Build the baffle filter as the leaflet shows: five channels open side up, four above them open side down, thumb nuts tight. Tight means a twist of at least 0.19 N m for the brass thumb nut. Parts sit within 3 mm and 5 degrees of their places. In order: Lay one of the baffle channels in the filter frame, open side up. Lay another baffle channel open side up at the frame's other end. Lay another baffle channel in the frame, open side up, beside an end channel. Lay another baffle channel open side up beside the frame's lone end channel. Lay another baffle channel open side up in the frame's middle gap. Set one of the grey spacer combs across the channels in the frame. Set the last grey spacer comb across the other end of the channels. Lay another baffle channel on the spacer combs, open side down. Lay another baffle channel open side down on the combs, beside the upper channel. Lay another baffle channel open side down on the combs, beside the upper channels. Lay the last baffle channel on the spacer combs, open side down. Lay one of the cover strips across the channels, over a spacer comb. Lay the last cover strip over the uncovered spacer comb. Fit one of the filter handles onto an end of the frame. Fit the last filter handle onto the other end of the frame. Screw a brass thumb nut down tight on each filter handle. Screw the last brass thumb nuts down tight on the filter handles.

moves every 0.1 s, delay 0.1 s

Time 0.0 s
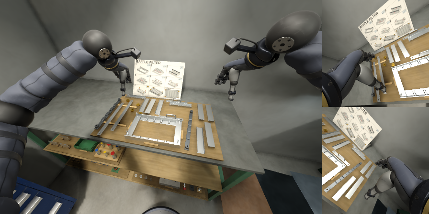C541 R564555344500600500500500600096t515488623i521606624m504606625r487607622l472604602e625545282 L460564365500600500500500400096t515512623i521394624m504394625r487393622l472396602e397551303

hold
B500500502
B500500509
B500500518
B500500528
R498500500 L498500500 B500500536
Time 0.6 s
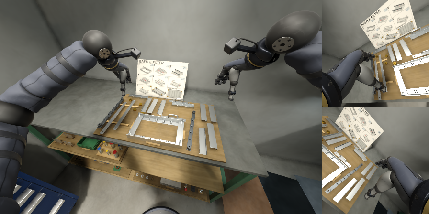C541 R564555344500600500500500600096t515488623i521606624m504606625r487607622l472604602e624545282 L460564365500600500500500400096t515512623i521394624m504394625r487393622l472396602e397551303

R498500500 B500500544
L498500499 B500500551
R499499500 B500500558
B500500564
B500500569
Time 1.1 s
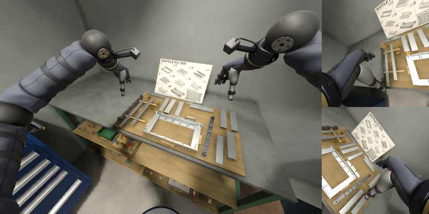C541 R564555344500600500500500600096t515488623i521606624m504606625r487607622l472604602e624545282 L459564365500600500500500400096t515512623i521394624m504394625r487393622l472396602e397551302

R499500500 B500500573
R499500500 B500500577
B500500580
L499500499 B500500581
B500500582
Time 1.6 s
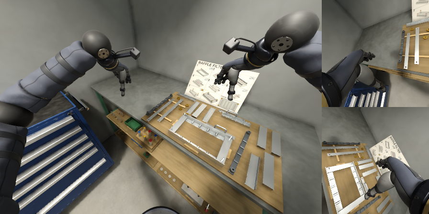C541 R564555344500600500500500600096t515488623i521606624m504606625r487607622l472604602e624545282 L459564365500600500500500400096t515512623i521394624m504394625r487393622l472396602e397551302

B500500582
L500499500 B500500580
B500500578
B500500575
B500500570
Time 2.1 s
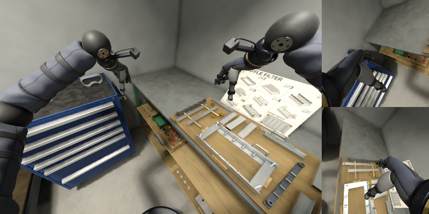C541 R564555344500600500500500600096t515488623i521606624m504606625r487607622l472604602e624545282 L459564365500600500500500400096t515512623i521394624m504394625r487393622l472396602e397551302

B500500564
B500500559
B500500553
L501500500 B500500545
R501500499 B500500536
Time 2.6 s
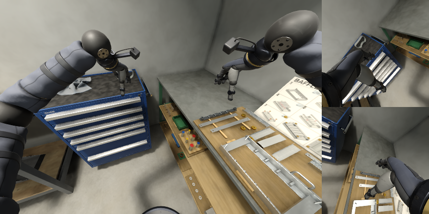C541 R564555344500600500500500600096t515488623i521606624m504606625r487607622l472604602e625545282 L459564365500600500500500400096t515512623i521394624m504394625r487393622l472396602e397551302

L502500500 B500500528
B500500520
B500500511
R502500499 L501500500
hold
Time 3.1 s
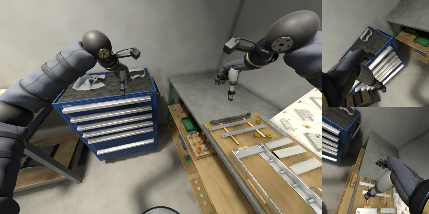C541 R564555344500600500500500600096t515488623i521606624m504606625r487607622l472604602e625545282 L460564365500600500500500400096t515512623i521394624m504394625r487393622l472396602e397551303

hold
hold
hold
hold
B506500500
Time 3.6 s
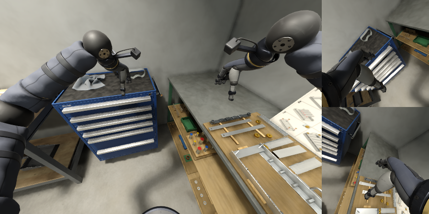C541 R564555344500600500500500600096t515488623i521606624m504606625r487607622l472604602e625545282 L460564365500600500500500400096t515512623i521394624m504394625r487393622l472396602e397551303

B518500500
B532500500
B544500500
B553500500
B558500500
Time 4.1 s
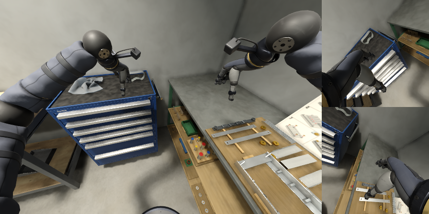C541 R564555344500600500500500600096t515488623i521606624m504606625r487607622l472604602e625545282 L460564365500600500500500400096t515512623i521394624m504394625r487393622l472396602e397551303

B561500500
B560500500
B555500500
B547500500
B536500500
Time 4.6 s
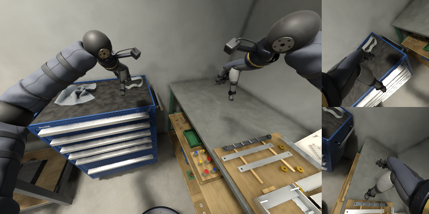C541 R564556344500600500500500600096t515488623i521606624m504606625r487607622l472604602e625545281 L460565365500600500500500400096t515512623i521394624m504394625r487393622l472396602e397551301

B523500500
hold
B501500496
B499500490
B500500481
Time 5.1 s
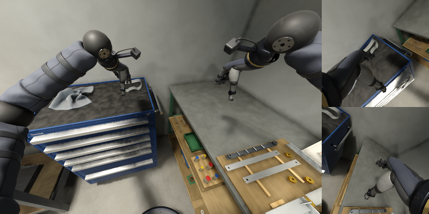C541 R564555344500600500500500600096t515488623i521606624m504606625r487607622l472604602e625545282 L460564365500600500500500400096t515512623i521394624m504394625r487393622l472396602e397551303

B500500473
R502501502 L502501502 B500500466
R502500499 B500500460
B500500453
L501499499 B500500447
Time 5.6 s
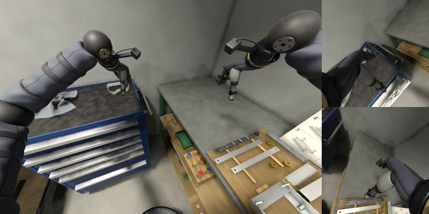C541 R565555344500600500500500600096t515488623i521606624m504606625r487607622l472604602e625545282 L460564365500600500500500400096t515512623i521394624m504394625r487393622l472396602e397551303

B500500441
B500500436
R501500500 B500500431
B500500427
B500500424
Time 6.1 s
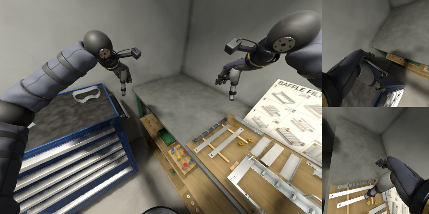C541 R565555344500600500500500600096t515488623i521606624m504606625r487607622l472604602e625545281 L460564365500600500500500400096t515512623i521394624m504394625r487393622l472396602e397551303

L501500500 B500500421
R500500499 B500500419
B500500417
B500500416
B500500416
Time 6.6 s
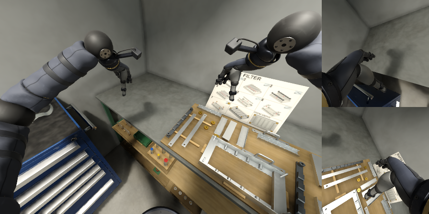C541 R565555344500600500500500600096t515488623i521606624m504606625r487607622l472604602e625545281 L461565365500600500500500400096t515512623i521394624m504394625r487393622l472396602e398551303

B500500417
B500500419
B500500421
B500500424
B500500427
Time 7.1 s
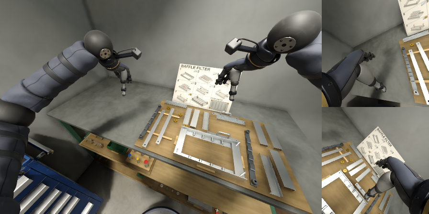C541 R565555344500600500500500600096t515488623i521606624m504606625r487607622l472604602e625545281 L460564365500600500500500400096t515512623i521394624m504394625r487393622l472396602e398551303

B500500431
B500500436
B500500441
L499500499 B500500447
B500500453
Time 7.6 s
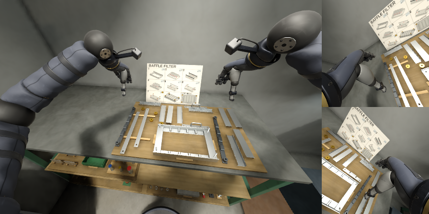C541 R565555344500600500500500600096t515488623i521606624m504606625r487607622l472604602e625545281 L460564365500600500500500400096t515512623i521394624m504394625r487393622l472396602e397551303

L498500499 B500500460
B500500467
R498500500 B500500474
L499500500 B500500482
B500500489
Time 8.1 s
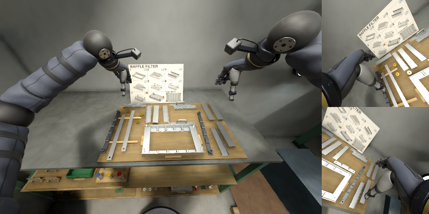C541 R564555344500600500500500600096t515488623i521606624m504606625r487607622l472604602e625545281 L460564365500600500500500400096t515512623i521394624m504394625r487393622l472396602e397551303

R499499501 L498500500
hold
hold
hold
hold
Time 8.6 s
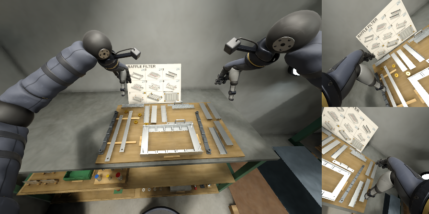C541 R564555344500600500500500600096t515488623i521606624m504606625r487607622l472604602e625545282 L460564365500600500500500400096t515512623i521394624m504394625r487393622l472396602e397551303

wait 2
R499501499499499501500
R498502498498499502500
R498504497498498504500
R497505496497497506500e505502493
R496505494496496507500e505500492
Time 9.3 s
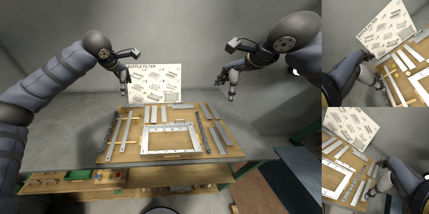C541 R563556343496600497497503600096t515488623i521606624m504606625r487607622l472604602e626546280 L460565365500600500500500400096t515512623i521394624m504394625r487393622l472396602e397551303

R495505493495496508500e506500491
R494506492494496511500e506501490
R492505491494496513500e507504489
R492503490494496515500e508503486
R492501489493496517500e509503484
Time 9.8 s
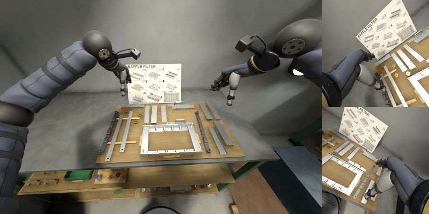C541 R559559338477596486488511599096t515488623i521606624m504606625r487607622l472604602e629547274 L460565365500600500500500400096t515512623i521394624m504394625r487393622l472396602e397551303

R492497489493496520500e509504483
R492494489493497522500e509504482
R493490490493499524500e509503480
R495485492494501526500e509503478
R498479495494503529500e509504476
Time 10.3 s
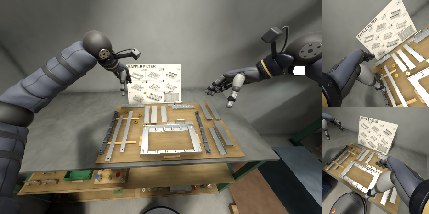C541 R553555332442577473477516596096t515488623i521606624m504606625r487607622l472604602e634549264 L460565365500600500500500400096t515512623i521394624m504394625r487393622l472396602e397551303

R502474498494505531500e508505477
R507469501494508532500e507505476
R510466505493509533500e506504477
R510463509491510535500e504503483
R506461512488510536500
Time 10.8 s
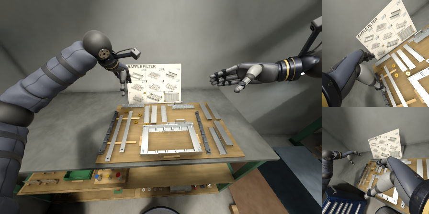C541 R555537333407528477480515597096t515488623i521606624m504606625r487607622l472604602e638551253 L460564365500600500500500400096t515512623i521394624m504394625r487393622l472396602e397551303

R500461516484508537500
R495463519480505539500
R492468524475503539500
R491475528471502538500
R493485532467501538500e494503520 Le501500500
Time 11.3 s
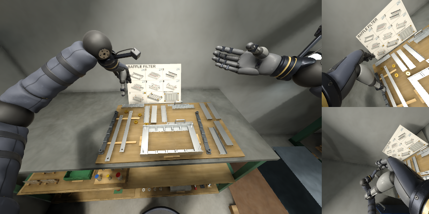C541 R554515345411455493475535590096t515488623i521606624m504606625r487607622l472604602e636553258 L460565365500600500500500400096t515512623i521394624m504394625r487393622l472396602e397551303

R496497536464501537500e494504520
R496509538461501534500e493506520
R494522537459501532500e492507521
R491534534457501530500
R488545530455500527500
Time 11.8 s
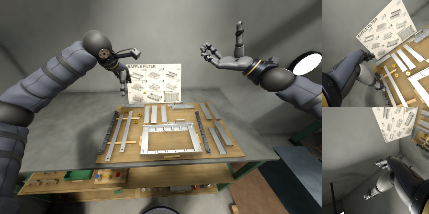C541 R553518366456422544443562554096t515488623i521606624m504606625r487607622l472604602e632557269 L460564365500600500500500400096t515512623i521394624m504394625r487393622l472396602e397551303

R485553524454500524500e492508516
R485559517454501522500e491509516
R490565511452503520500e493510512
R501566505450506518500e495506508
R513562498451510516500e499501502
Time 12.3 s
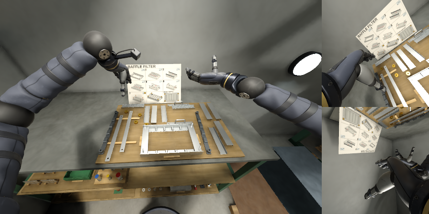C541 R548552379484474595417555501096t515488623i521606624m504606625r487607622l472604602e629561276 L460565365500600500500500400096t515512623i521394624m504394625r487393622l472396602e397551303

R523556491453512513500e501501498
R527547484456513511500e502501496
R526540478459513510500e502499496
R524533473461513508500e503499495
R520526469464511507500
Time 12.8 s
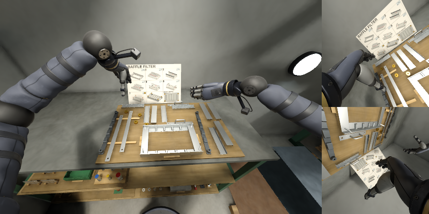C541 R561582370503553585405527487096t515488623i521606624m504606625r487607622l472604602e630561274 L460565365500600500500500400096t515512623i521394624m504394625r487393622l472396602e397551303

R516520467466509507500
R514514466469508506500
R512508467472507505500
R510504469475506504500
R508501471477505504500
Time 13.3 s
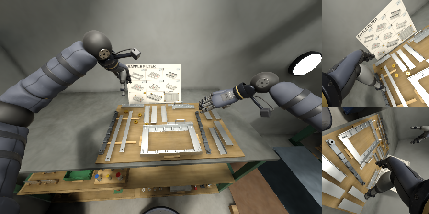C541 R569592350505591541401509491096t515488623i521606624m504606625r487607622l472604602e631560271 L460565365500600500500500400096t515512623i521394624m504394625r487393622l472396602e397551303

R507499474480503503500
R506498477483502502500
R505497480485502502500e500504499
R504496484488502502500e500502500
R503497488491501501500
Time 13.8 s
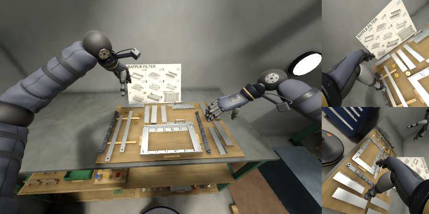C541 R572591336501600508400501495096t515488623i521606624m504606625r487607622l472604602e632561270 L460565365500600500500500400096t515512623i521394624m504394625r487393622l472396602e397551303

R503498491494500500500
R502499495496500500500
hold
hold
R499500500
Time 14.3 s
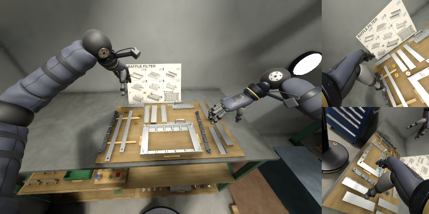C541 R574590333500600500400500496096t515488623i521606624m504606625r487607622l472604602e632560269 L460564365500600500500500400096t515512623i521394624m504394625r487393622l472396602e397551303

Lr500501500
Li501500500m501500500r500518501l500505503
Li502500500r500547490l503533506
Lm502500500r502563461l507560489
Li502500500r503546449l507559460
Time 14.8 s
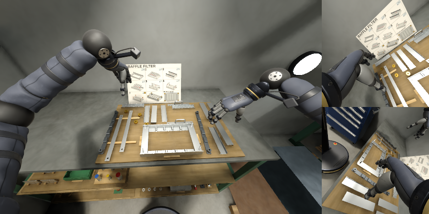C541 R573590333500600500400500496096t515488623i521606624m504606625r487607622l472604602e632560270 L460564365500600500500500400096t515512623i523395624m505394625r488440611l476429608e397551303

Lr502521459l503532455
hold
Lr500501496l500498489
Lr500499495l501500495
Rr500499500
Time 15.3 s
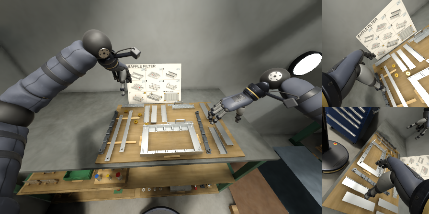C541 R573590333500600500400500496096t515488623i521606624m504606625r487607622l472604602e632560270 L460564365500600500500500400096t515512623i524395624m506394625r490460570l478461562e397551303

Ri501500500m501500500r500482501l500495503 Ll500500498
Ri502500500r501452490l503467506 Lr500500499l500500499
Rm502500500r502437461l507440489
Ri502500500r502454449l507441460
Rr501480458l502468454
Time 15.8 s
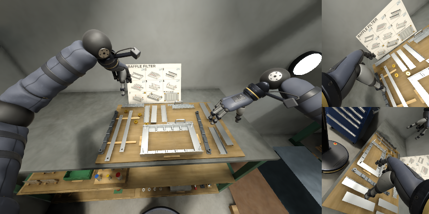C541 R573590333500600500400500496096t515488623i523606624m506606625r489542588l478545593e632560270 L460564365500600500500500400096t515512623i524395624m506394625r490460566l479461560e397551303

Rr501497482l501493468
Rl501501491
Rt500503501i500494501m500497500r500500495l501501496 Lt500497501i500506501m500503500
R500501500t500511501i500485501m500488500r500501496 L499502502t500489501i500515501m500512500
R501503500t500511501i500486501m500488500 L498506505t500488501i500514501m500512500
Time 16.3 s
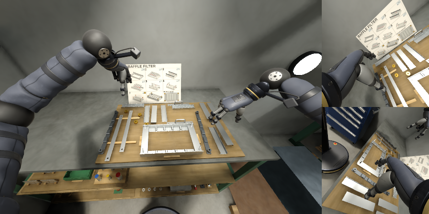C541 R573590333500600500400500496094t515491624i524599626m506603625r490540567l479539561e632560270 L460564365500600500500500400094t515509624i524402626m506398625r490460566l479461559e397551303

R501507500500500501500t500513500i500489500m500488500l500500499 L497512511501500500500t500488500i500511500m500512500
R500510501t500511500i500489500m500488500 L496517516t500489500i500511500m500512500
R500512501500500502500t500513500i500489500m500488500 L495520520502499500500t500487500i500511500m500512500
R501514501t500514500i500489500m500488500 L494522521t500486500i500511500m500512500
R502514501500500501500t500512500i500488500m500488500 L494523521502500500500t500488500i500512500m500512500
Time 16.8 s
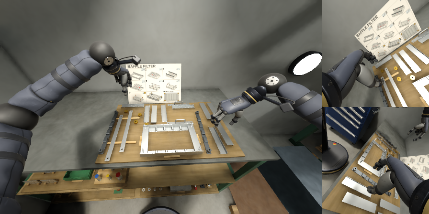C541 R574596333498600500400498496055t515511624i524580626m506583625r490540566l479539560e632561268 L457574374500600502501502400055t515489624i524420626m506417625r490460566l479461559e398556303

R501514501500501502500t500510500i500488500m500488500 L494523521502500500500t500490500i500512500m500512500
R501514501t500509500i500487500m500488500 L495523521502499500500t500491500i500513500m500512500
R501514501500500501500t500509500i500488500m500488500 L495524521502499500500t500491500i500512500m500512500e503509501
R501513501500500502500t500510500i500494500m500489500 L494524520503500500500t500490500i500506500m500511500e501507500
R500513501t500510500i500496500m500495500 L494525519t500490500i500504500m500505500
